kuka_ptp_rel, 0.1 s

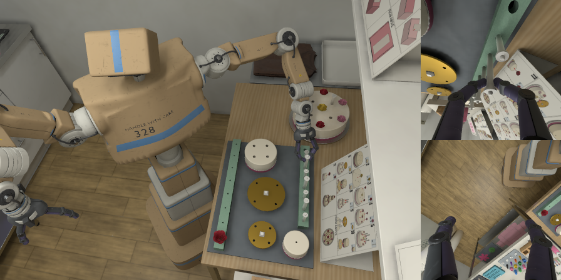R joints -7 146 16 102 -76 54 32, 307 -432 486, 0 0 -100, 0 100 0, 126, tips 0 -74 146, 0 74 147. L joints 57 89 -97 102 -19 -4 -10, 356 505 119, 50 -15 -85, 28 96 0, 8, tips 0 12 146, 0 -13 146. Torso joints 577. Base. Camera 863 -104 1322, -55 20 -81, 48 87 -11

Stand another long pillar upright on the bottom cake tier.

L: PTP_REL {A1 1.44, A2 1.81, A3 2.02, A4 1.96, A5 -3.42, A6 0.03, A7 0.95}
L: GRIP(0.0)
